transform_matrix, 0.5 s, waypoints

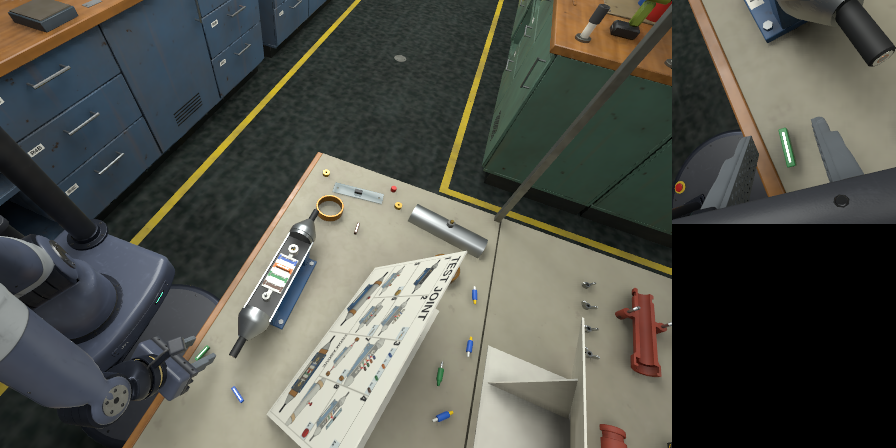R 346 11 39, 15 57 -81, 97 -26 0, 49. Base. Camera 620 -65 785, -13 55 -83, 94 34 8
matrix: 0.211 0.966 0.152 0.346 0.777 -0.260 0.573 0.011 0.593 -0.003 -0.805 0.039; gripper: 0.049
base: 0.000 0.000 0.000

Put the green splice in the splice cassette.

matrix: 0.213 0.965 0.155 0.344 0.777 -0.264 0.571 0.012 0.592 -0.001 -0.806 0.020; gripper: 0.029
